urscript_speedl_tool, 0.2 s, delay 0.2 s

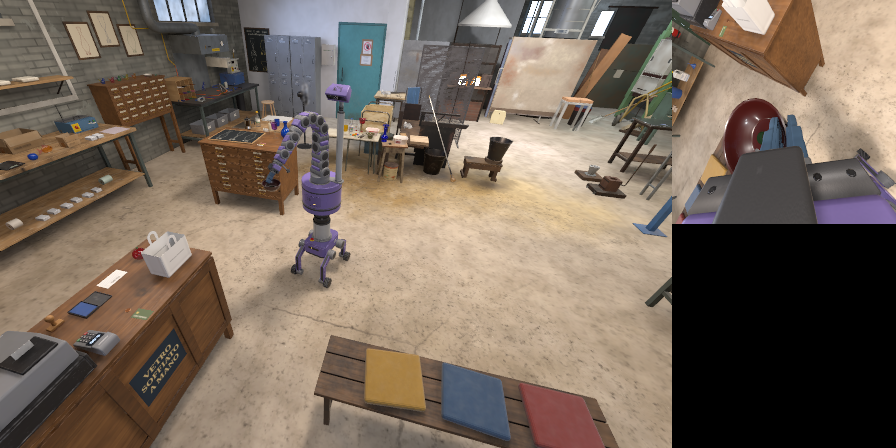R -440 897 1740, -45 70 -55, -46 34 82, 11. Base. Camera 2071, 2 58 81, 100 -3 0

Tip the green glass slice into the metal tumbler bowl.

speedl(in_tool([-0.001, -0.002, -0.001, -0.01, 0.00, -0.01]), a=5)
rq_move(255)
set_base([0.141, 0.061, 0.29])
